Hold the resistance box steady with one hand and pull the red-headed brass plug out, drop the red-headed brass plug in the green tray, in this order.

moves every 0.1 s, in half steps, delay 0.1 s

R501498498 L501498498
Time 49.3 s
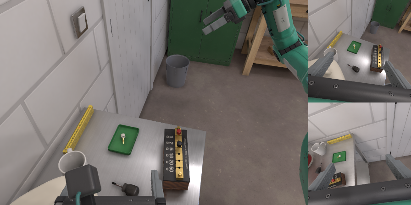C544 R543588433422563504519517597110e641623458 L485588297495549587600505503110e510637201

R501502496500498500500 L505498503
R498508492501494502500 L507496510500498500495
R492520486501484502500 L514492525500496500500
R486532479503476503500 L520486540500494500494
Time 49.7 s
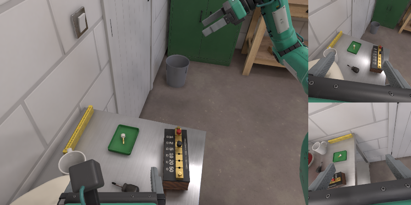C544 R542590432422562502516517597110e641624458 L486587299494549587600505504105e510637202

R482542474503468503500 L529484556499490498500
R480550468501464504500 L536484569498488499494
R478552467501462504500 L541488576498488499500
R478552469501462504500 L544494575499488498493
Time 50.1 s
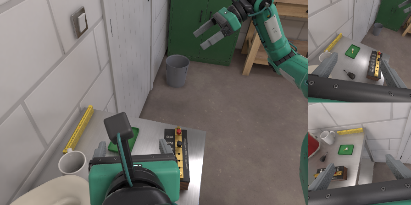C544 R537601426422560482489516598110e639637454 L493584314488551585599504512093e504631212

R480552468501462504500 L545502570499486498500e480488562
R480552466502462506500 L549510567499484498494
R480552468504462505500 L552520564498486499500
R482552468504464505500 L555528559498486499494
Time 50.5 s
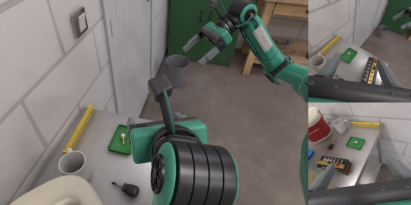C544 R533611421427558464465514593110e637644451 L502586328481552583598502521080e501629222

R482550468501464504500 L555536553500486500500
R482550468501462504500 L555546547500488500495
R483548470503462503500 L554556536499488498500
R485548469504462505500 L553560531498488499495
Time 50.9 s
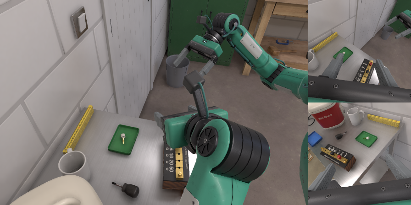C544 R529623414438557446440511580110e634650448 L513595339473553580595502531069e499629233

R487546470502462506500 L553564524498488499500
R490544472501464504500 L552568520499490498495
R490542472503464503500 L551570519499490498500
R492540471503462503500 L549570519498488499493
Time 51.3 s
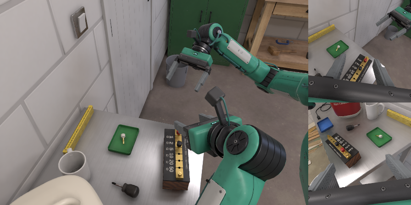C544 R526633408453556432421507560110e629654446 L523610345467554577592501539059e501636241

R492540471503462503500 L546570522498488499500
R492542471504464505500 L541572526499488496495
R492550465504464505500e453526480 L529574529499488496500
R491560455501462504500 L520574534498488499496
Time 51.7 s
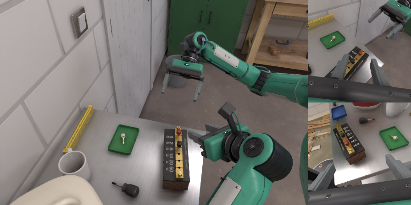C544 R523643402472557423407503536110e621657444 L532625351461556573588500547047e505644249

R491562453501464504500 L506568536498488499500
R495552456503468503500 L495558535499490498500
R500536465503474503500 L491540528500494500500
R503520476502482501500e482498497 L492524517500496500500
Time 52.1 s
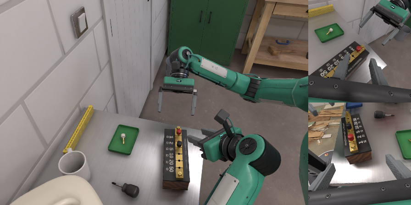C544 R522655393491557418401501512110e612662439 L532639359456557569584500554043e510652254

R502508487501492502500e493492504 L496510507
R503502495501498502500
hold
L501498498
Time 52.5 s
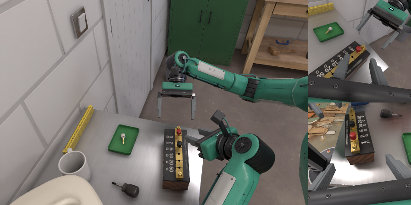C544 R522657391495557418400500506110e610662439 L531641361455557569583500555043e511654255

hold
hold
R501496498
R503496495 L503496495
R503496495
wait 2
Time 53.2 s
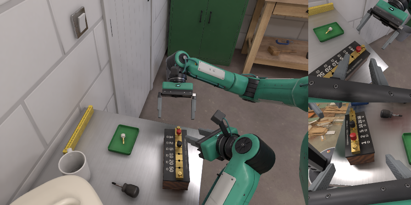C544 R522657391495557418400500506110e610662439 L531641360455557569583500555043e511654255

hold
Le482470495
Le464440490
Le459428489
Le464428490
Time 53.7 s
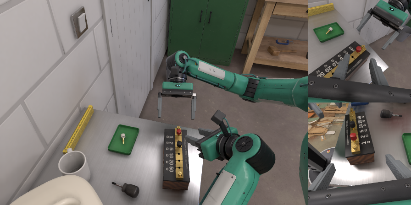C544 R522657391495557418400500506110e610662439 L531641360455557568583500555043e508648254

Le466424491
Le473430493
L501500496
hold
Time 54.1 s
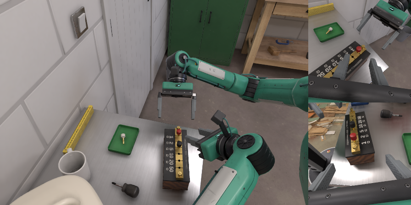C544 R522657391495557418400500506110e610662439 L531641360454557569583500555043e501633253

hold
hold
R500504492 L500500500
R499512484 L501500502500500500497
R499524469 L499504502
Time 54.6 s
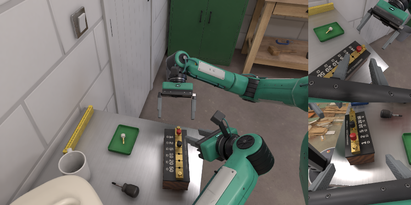C544 R522657390495557418400500506110e610662439 L531641360455557569583500555043e500632252

R498534457 L495506506500500500495
R499536452 L492510509
R499534454 L491512511500498500500
R499532454 L491514513
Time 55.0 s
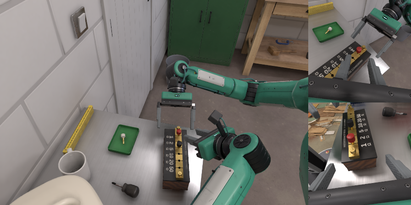C544 R521664383495557418400500506110e610666436 L530643362455557568583500555036e501632252

R498528457500500500500 L492514515e499498504
R501522466 L491512513e499498502
R500514477500500500460 L491510511500500500497
R501506487500500500460 L491510511
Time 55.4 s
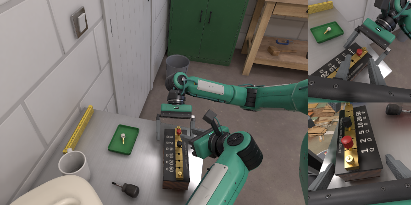C544 R521671374495557418400500506110e610670432 L527646366454557568583500556036e501633254

R500500494500500500460 L491510511
R501498498500500500460 L493510510
R501498498500500500490 L494508508
R501498498500500500490 L497504505
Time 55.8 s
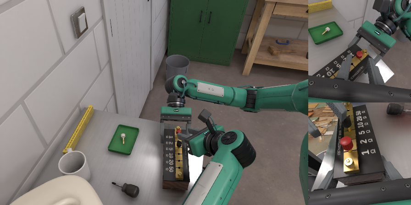C544 R521671373495557418400500505080e610670431 L525649368454558568583500556033e501634255

R501498498500500500490
L502500499
hold
hold
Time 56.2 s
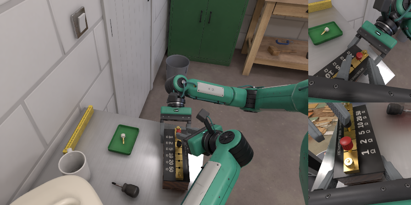C544 R521671373495557418400500505080e610670431 L525650369454557568583500556033e502634255

hold
R501502498 L497502503
R501506498502500499500 L492508509
R501508498 L486516517
L483520521
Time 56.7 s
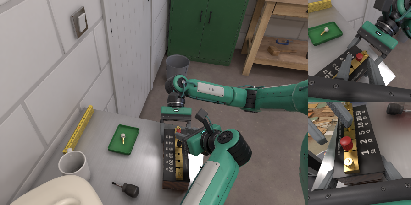C544 R521671373495557418400500505080e610670431 L524651370454557568583500556033e502635255

L485518521
L489512513
L495504506500500500500
hold
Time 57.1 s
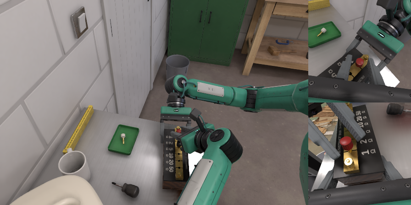C544 R521671373495557418400500505080e610670431 L521655375454558568583500556033e503636257

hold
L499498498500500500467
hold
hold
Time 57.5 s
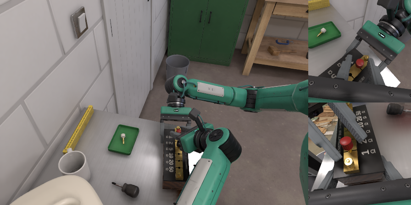C544 R521671373495557418400500505080e610670431 L521655375454558568583500556021e503636257

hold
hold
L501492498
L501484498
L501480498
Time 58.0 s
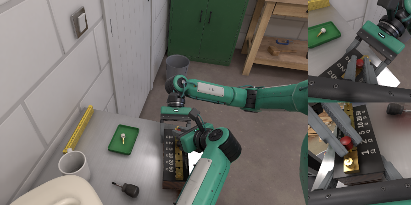C544 R521671373495557418400500505080e610670431 L521654375454558568583500556014e503636257

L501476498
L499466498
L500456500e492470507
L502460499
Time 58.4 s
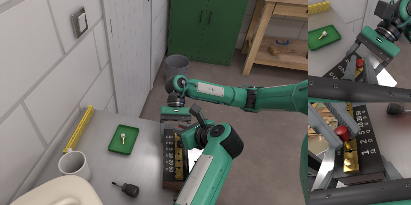C544 R521671373495557418400500505080e610670431 L520648375454558568583500556015e501632258

L502472499
hold
L499494498
hold
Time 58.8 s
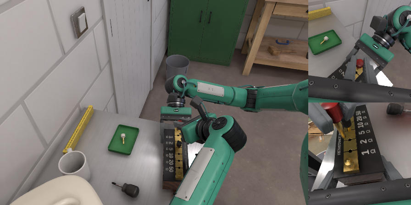C544 R521671373495557418400500505080e610670431 L521643375454558568583500556014e501630259

hold
R502502499 L491500496500498500500
R502498499 L476502497499494498500
L451506495496488495500
L429508493494482493500
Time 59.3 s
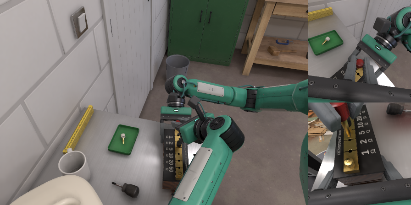C544 R521671373495557418400500505080e610670431 L518643375453558567582500557014e501630258

L412510490494480493500
L401510489494478493500e495488491
L399512490491476492500e494486495
L400512492491474492500e497488503
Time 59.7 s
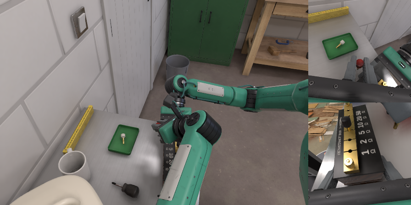C544 R521671373495557418400500505080e610670432 L500646374448564557573499568014e500628256

L402518491491474492500
L405526488493474492500
L421546487493472492500
L441564490491472492500
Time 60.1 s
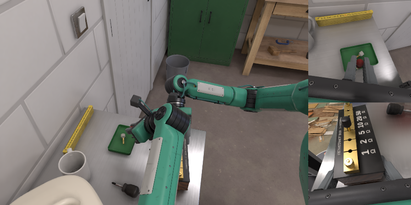C544 R521671373495557418400500505080e610670432 L479650372443571542559499581014e500627258

L469566492492478494500
L490556495494486495500
L500542494499492498500
L503526497
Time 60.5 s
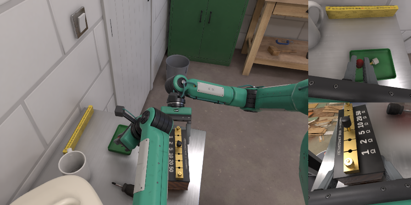C544 R521671373495557418400500505080e610670432 L470664371442576529545500589014e502631262

R501498498 L501512498500500500500
hold
hold
L503498497
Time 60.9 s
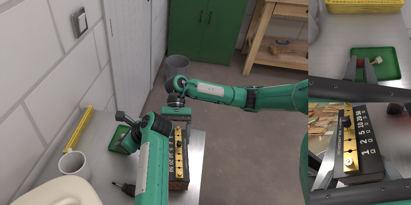C544 R521671373495557418400500505080e610670432 L470668371441576528544500590014e503633262

R501498498500500500530 L503498497500500500520
hold
hold
hold
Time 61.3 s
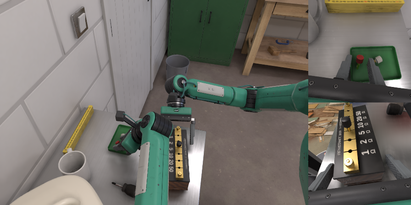C544 R521671373495557418400500505110e610670431 L470668370441576528544500590034e503633262

R502496499 L501496498
R502492508 L501488498501500502500
R503484518 L503474497503500503504
R504472534 L509450495504500507500
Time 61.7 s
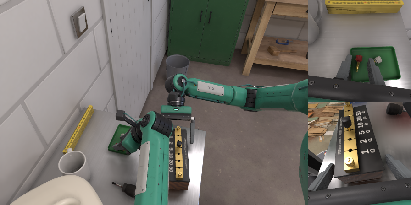C544 R521671374495557418400500505110e610670432 L470666370441575528544500590035e503633262

R504458551 L516430491505500509518
R506446563e495472524 L530416483506500513500
R507436567e491470526 L543416477506500513518
R505434561 L552428472506500513500
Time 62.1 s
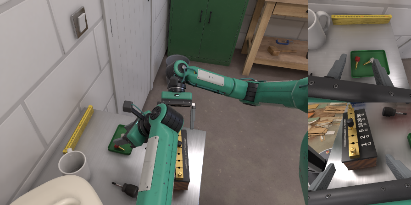C544 R521661386495557418400500505110e610665436 L475652368435570531544500590067e501628260

R504440549e492458529 L552444472505500511505e492478488
R503456532e497464524 L539462478504500507500e493476492
R503472518 L525476485e494476495
R502488506 L512490492501500502500e496482499
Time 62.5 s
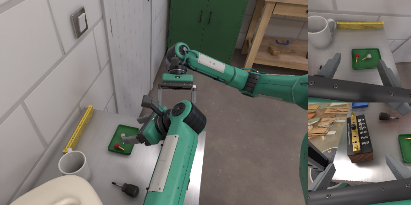C544 R522651396495557418400500506110e610657442 L484641364431564534544500590080e499623257

Le498494501
hold
L503498497
L503498497
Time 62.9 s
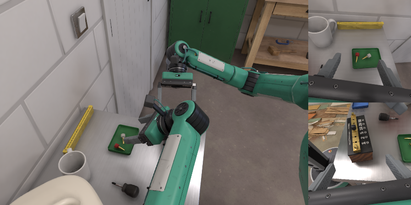C544 R522650397496557418400500505110e609656443 L485640363430563534544500590080e498621257

hold
hold
hold
hold
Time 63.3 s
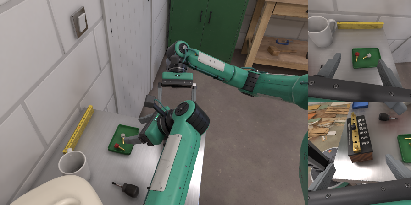C544 R522650397495557418400500505110e609656443 L485640363431563534544500590080e498621257

hold
hold
hold
hold
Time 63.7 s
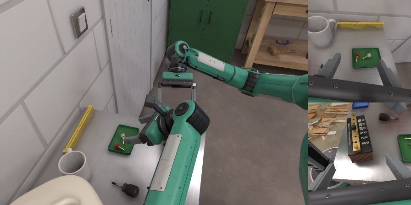C544 R522650397495557418400500505110e609656443 L485640363431563534544500590080e498621257

done
